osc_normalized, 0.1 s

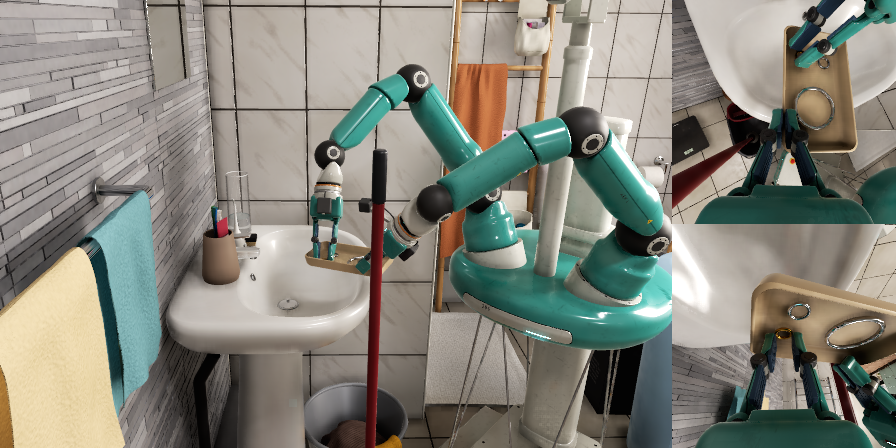R 498 -339 99, 35 26 -90, -60 80 1, 20. L 489 -221 109, 9 -67 -74, -93 -32 17, 3. Camera 1302 481 604, -67 -65 -35, -70 72 1

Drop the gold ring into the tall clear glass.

[-0.005, -0.002, 0.030, 0.000, 0.000, 0.000, 1.00, 0.000, 0.000, 0.000, 0.000, 0.000, 0.000, 1.00]
